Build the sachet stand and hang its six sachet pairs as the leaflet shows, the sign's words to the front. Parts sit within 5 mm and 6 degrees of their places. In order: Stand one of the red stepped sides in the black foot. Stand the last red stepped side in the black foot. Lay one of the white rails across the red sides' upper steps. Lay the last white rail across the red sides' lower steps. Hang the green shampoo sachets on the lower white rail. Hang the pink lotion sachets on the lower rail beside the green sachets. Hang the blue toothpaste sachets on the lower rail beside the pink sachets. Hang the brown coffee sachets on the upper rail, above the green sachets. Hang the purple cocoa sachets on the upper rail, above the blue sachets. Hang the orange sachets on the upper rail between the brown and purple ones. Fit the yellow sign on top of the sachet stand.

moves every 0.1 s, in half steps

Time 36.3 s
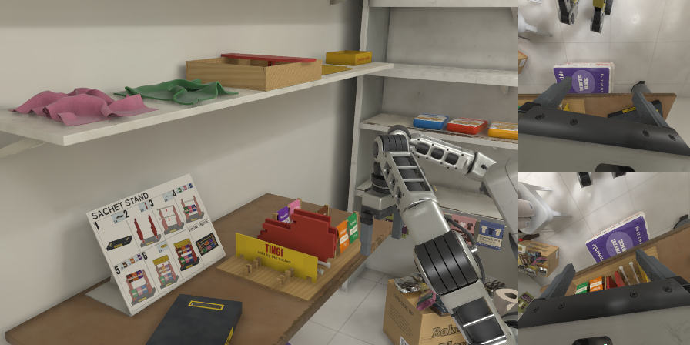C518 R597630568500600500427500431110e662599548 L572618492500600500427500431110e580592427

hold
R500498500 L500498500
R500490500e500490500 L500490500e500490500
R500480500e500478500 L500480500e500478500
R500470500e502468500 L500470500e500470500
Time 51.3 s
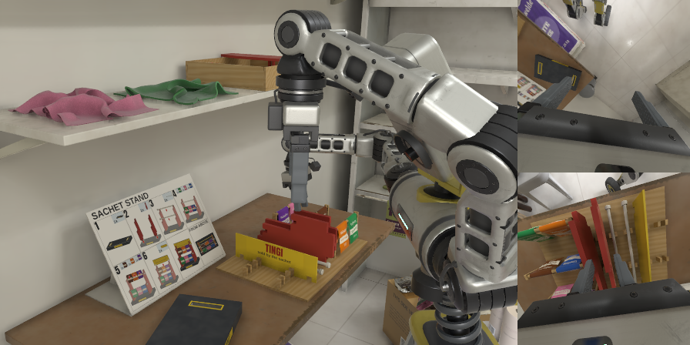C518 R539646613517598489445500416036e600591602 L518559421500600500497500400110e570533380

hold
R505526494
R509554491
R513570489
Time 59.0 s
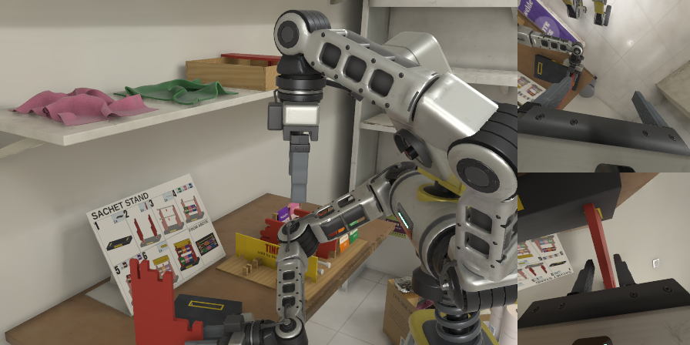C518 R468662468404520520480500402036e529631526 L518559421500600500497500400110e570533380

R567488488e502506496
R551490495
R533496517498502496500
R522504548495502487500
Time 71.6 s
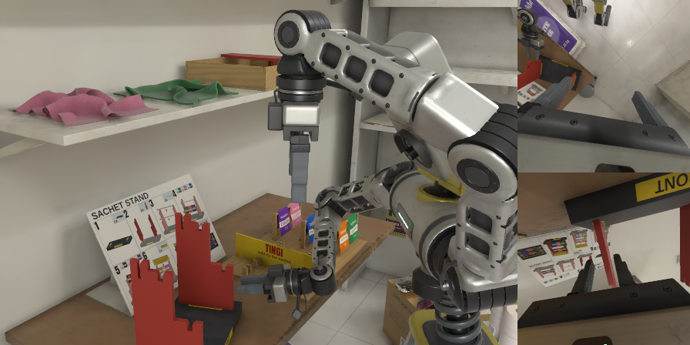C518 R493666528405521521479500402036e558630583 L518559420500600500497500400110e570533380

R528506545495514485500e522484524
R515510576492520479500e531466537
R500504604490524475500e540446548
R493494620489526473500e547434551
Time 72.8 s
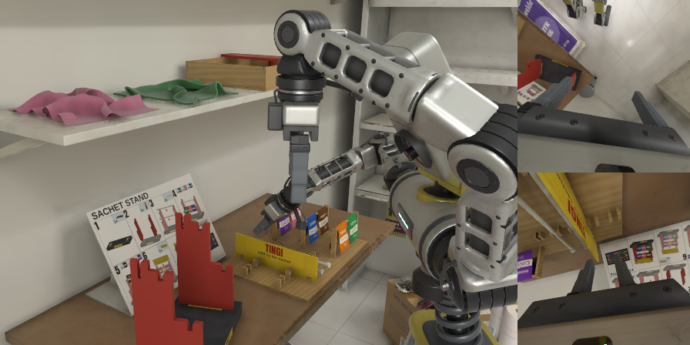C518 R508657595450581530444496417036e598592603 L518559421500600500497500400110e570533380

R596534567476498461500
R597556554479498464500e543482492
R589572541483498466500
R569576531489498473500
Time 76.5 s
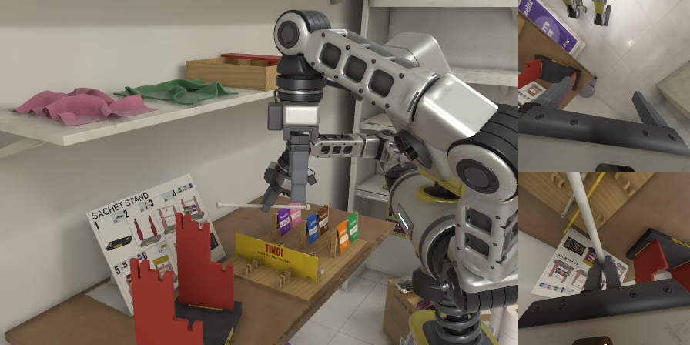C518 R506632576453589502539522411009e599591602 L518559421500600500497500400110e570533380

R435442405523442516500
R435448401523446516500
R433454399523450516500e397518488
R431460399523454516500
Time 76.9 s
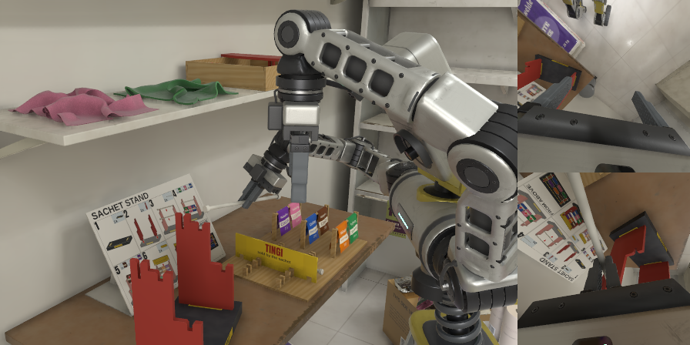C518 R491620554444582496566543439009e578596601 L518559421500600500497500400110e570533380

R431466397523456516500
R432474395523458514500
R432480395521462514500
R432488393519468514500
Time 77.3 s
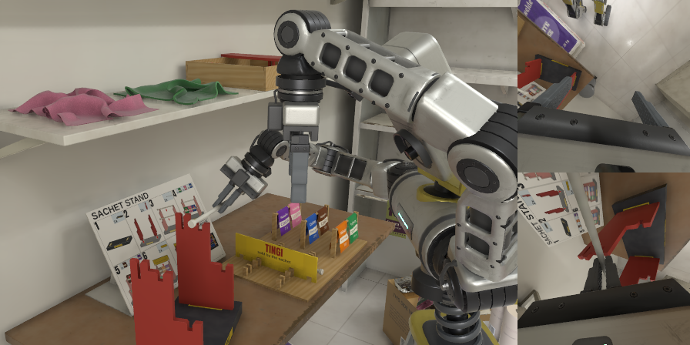C518 R476615531437577491576558469009e554599591 L518559421500600500497500400110e570533380

R432494393517472514500
R434504393515476511500e420500428
R437516400509484509500e432500429
R448526413504492504500
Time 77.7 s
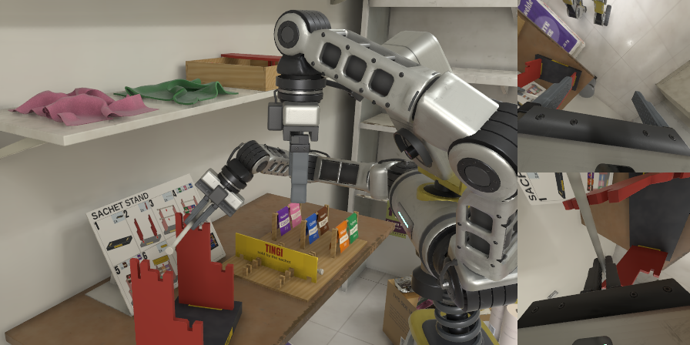C518 R462617508433574488575565487009e536599575 L518559420500600500497500400110e570533380

R464532438496500500500
R479528464494504497500
R491518487
R498506498498502500500
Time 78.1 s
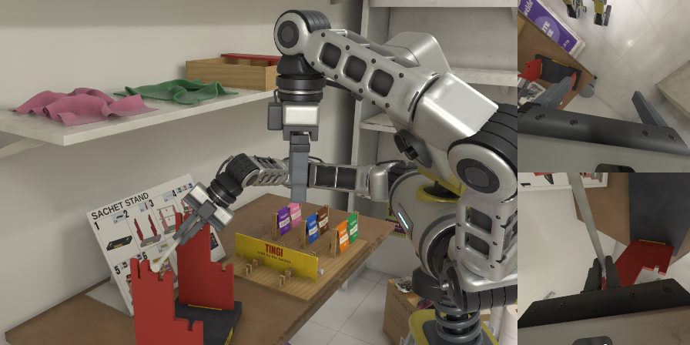C518 R458622501434574488575564485009e531601567 L518559421500600500497500400110e570533380

hold
hold
hold
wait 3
R500510500
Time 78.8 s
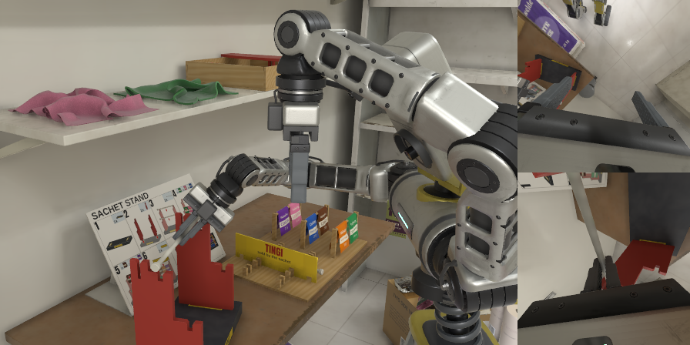C518 R458622501434574488575564484009e531601567 L518559421500600500497500400110e570533380

R500520500
R500526500
R500526500
R500526500
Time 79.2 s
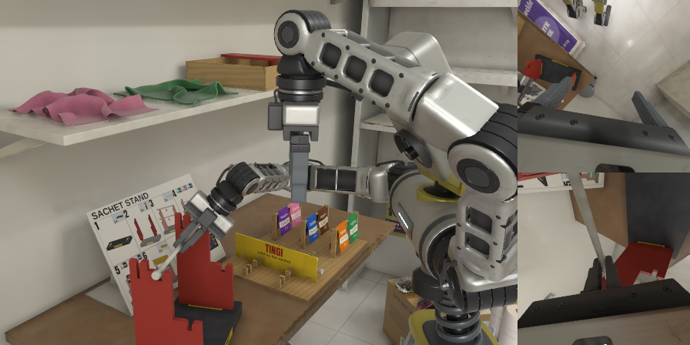C518 R458627501434574487575564484009e531604568 L518559421500600500497500400110e570533380

R500524500500500500500
R498514500
hold
R500502500
hold
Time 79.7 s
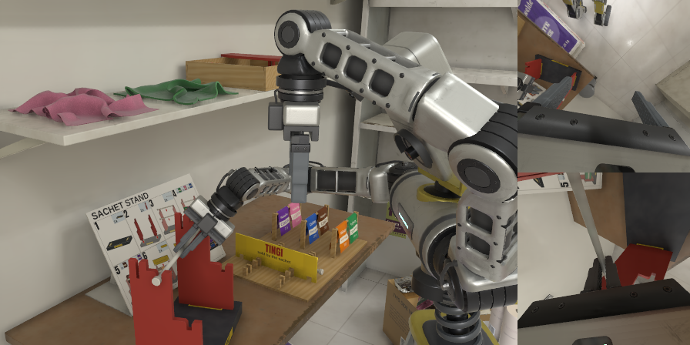C518 R458630501434574488575565484009e532605568 L518559420500600500497500400110e570533380

R498502500498500500516
hold
hold
hold
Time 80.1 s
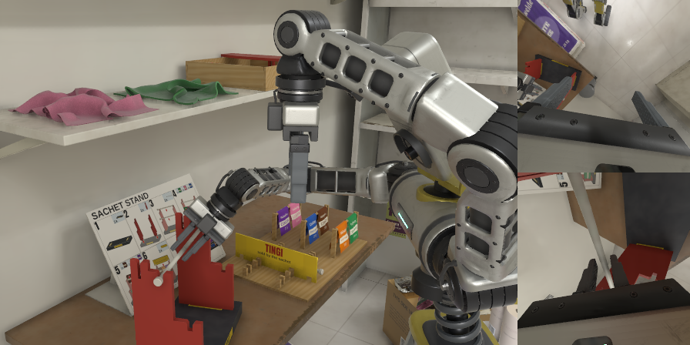C518 R458630501434574487575564484025e532605568 L518559421500600500497500400110e570533380

R504496500
R520478504
R537458508
R555450517498502500500
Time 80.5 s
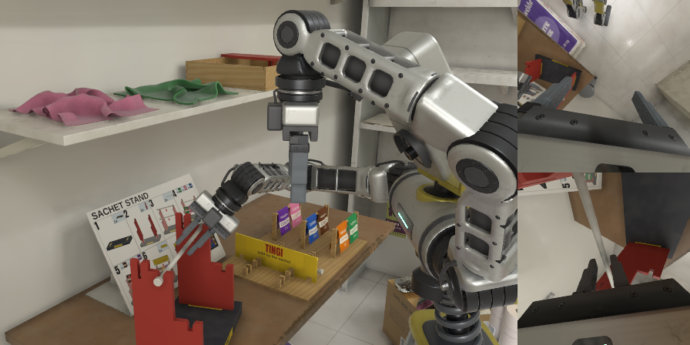C518 R462625502434574487575564483025e533604570 L518559421500600500497500400110e570533380

R564454528492506497500
R565476550481518492500
R565502575469530489500e569504573
R563522596461540484500
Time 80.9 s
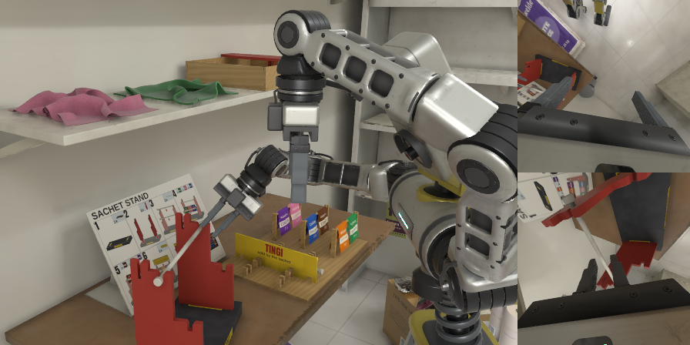C518 R475619510435574485575560470025e543602582 L518559420500600500497500400110e570533380

R560532610456548480500
R557538616456554478500
R557538616458556476500
R555538616460556476500
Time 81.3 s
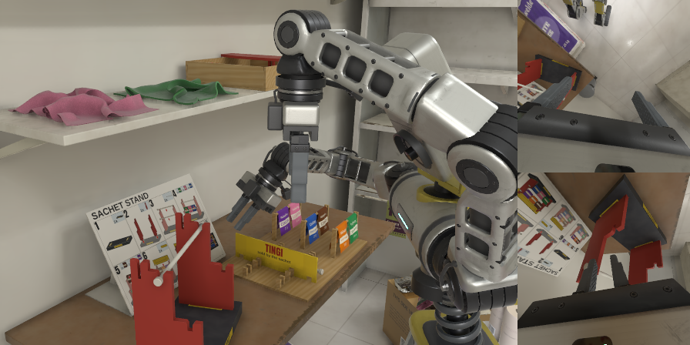C518 R489627538441579484558528424025e568602598 L518559421500600500497500400110e570533380

R555540616462556476500
R557542616466558475500
R557544614468560475500
R560546612470560477500
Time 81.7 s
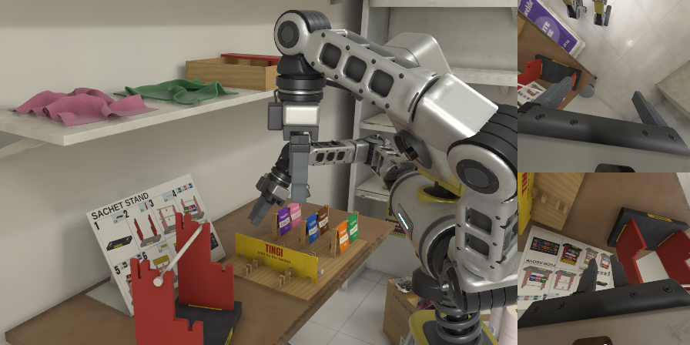C518 R502636563450586486521496402025e594593603 L518559421500600500497500400110e570533380

R562550610474560477500
R562556606478560478500
R563562600480558480500e549472489
R564574590484552482500e533484491
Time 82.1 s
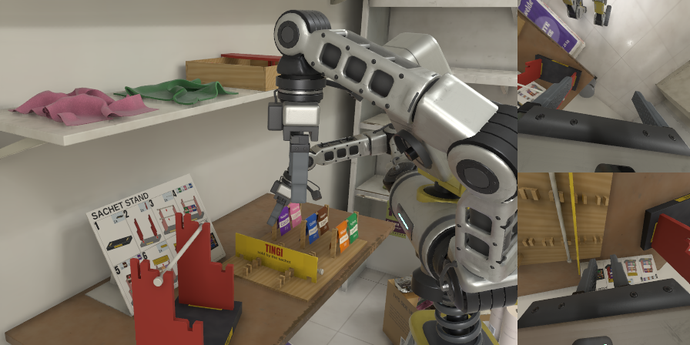C518 R515649586459591491473479406025e608584601 L518559420500600500497500400110e570533380

R561586578490546483500
R549596555495534487500
R533600531501520492500
R513586511503510494500
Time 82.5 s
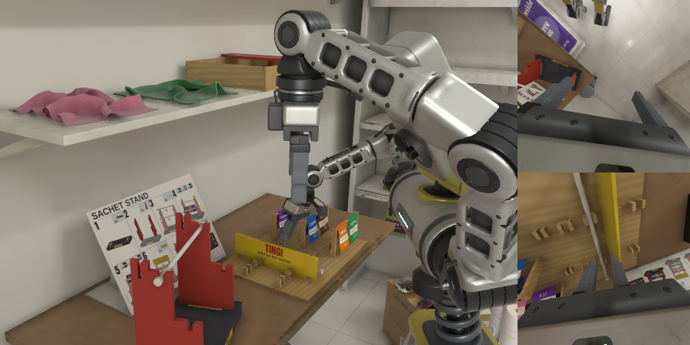C518 R526669599466594497448478418025e608583600 L518559421500600500497500400110e570533380

R498564502
R494534499
hold
hold
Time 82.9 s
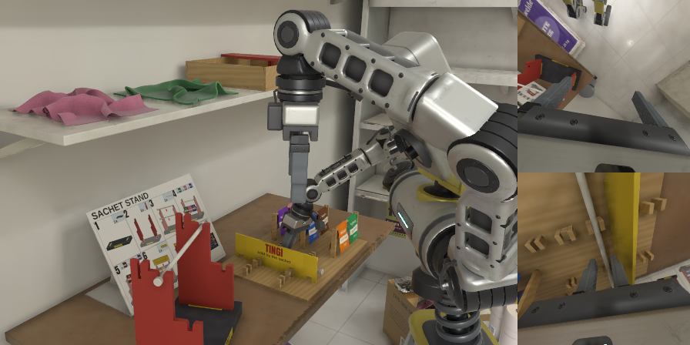C518 R526678599468595498446480418025e604586602 L518559421500600500497500400110e570533380

hold
R492520499500500500496
R484540498
R484544498
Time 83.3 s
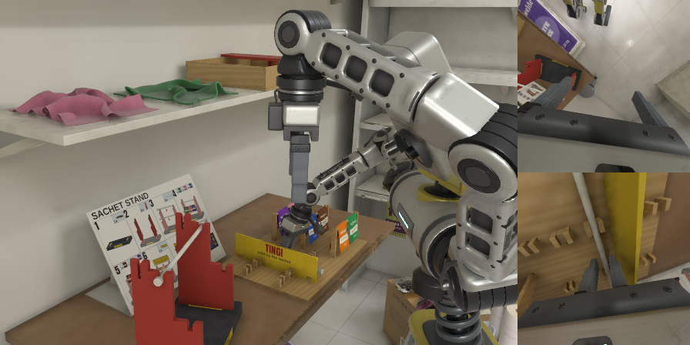C518 R525681599468595498446480418021e601589602 L518559420500600500497500400110e570533380

R486536501
R492522499
hold
hold
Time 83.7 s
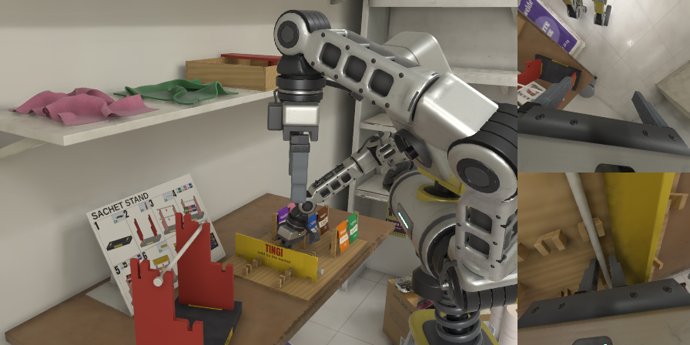C518 R522687599468595498446480418021e598592603 L518559421500600500497500400110e570533380

hold
R500498500500500500479
hold
hold
hold
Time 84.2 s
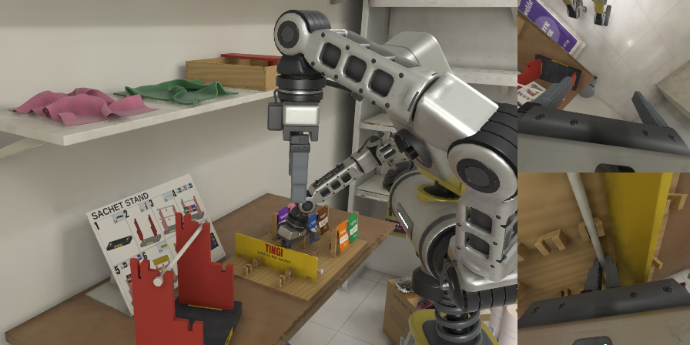C518 R522687599468595498446480418009e598592603 L518559421500600500497500400110e570533380

R500484502
R500458502
R500424500500498500500
R500394496500496500500
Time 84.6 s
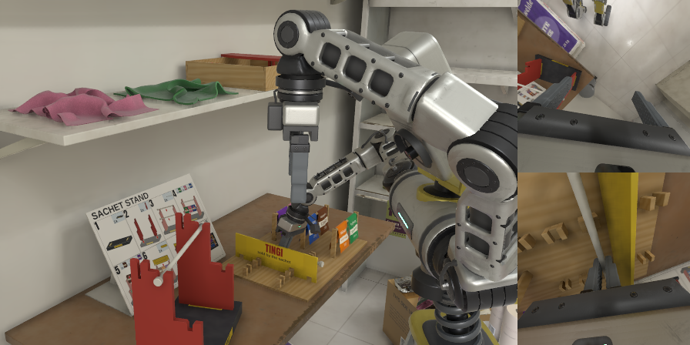C518 R522678599467595498446480418009e602588602 L518559421500600500497500400110e570533380

R501378490502488500500
R502372484506480501500e545476488
R497376472508468503500e533490491
R492382457512454503500
